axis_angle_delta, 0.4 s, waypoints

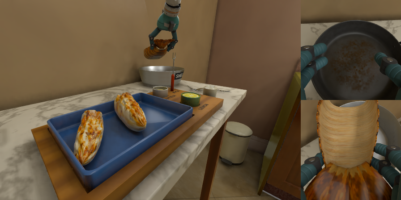R 603 -587 1095, 53 -31 -79, -51 -86 0, 65, tips 0 -45 145, 12 41 146, -12 32 146. L 477 218 1118, 76 -9 -64, -11 -99 1, 73, tips 0 46 145, 12 -44 147, -12 -44 147. Base. Head -46 20. Camera 173 -67 1072, 65 -67 -34, -72 -70 0

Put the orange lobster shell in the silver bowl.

right position: 0.6 -2.4 0.0; rotation: -0.64 -0.46 0.61 0.6; gripper: 5.1; thumb: 0.0 0.8 -0.1; index: 0.0 -0.6 -0.1; middle: 0.0 -0.7 -0.2
left position: 0.0 0.0 -0.1; gripper: 7.3; thumb: 0.0 -0.1 0.0; index: 0.0 0.0 0.0; middle: 0.0 0.0 0.0
base: 0.0 0.0 0.0
